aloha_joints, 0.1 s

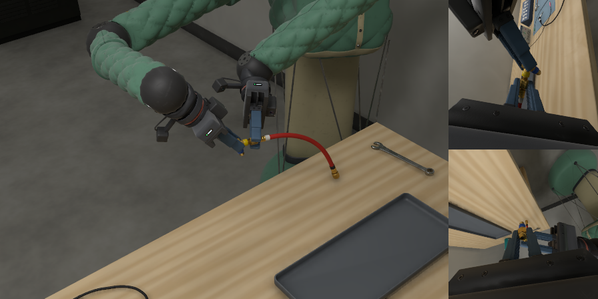R joints 73 57 -60 88 -61 94 107, 805 -374 992, -18 63 -76, -96 -27 0, 16. L joints 117 -12 -123 95 -141 76 41, 792 -331 987, 95 -8 -29, -30 -9 -95, 15. Torso joints 574. Camera 1721 -398 1663, -80 0 -60, 4 100 -5
[2.035, -0.204, -2.142, 1.663, -2.464, 1.325, 0.723, 0.14, 1.266, 1.002, -1.052, 1.529, -1.064, 1.639, 1.867, 0.14, 0.574]

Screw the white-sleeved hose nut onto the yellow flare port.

[2.033, -0.257, -2.204, 1.656, -2.582, 1.447, 0.752, 0.00, 1.265, 1.002, -1.051, 1.527, -1.061, 1.637, 1.865, 0.00, 0.574]
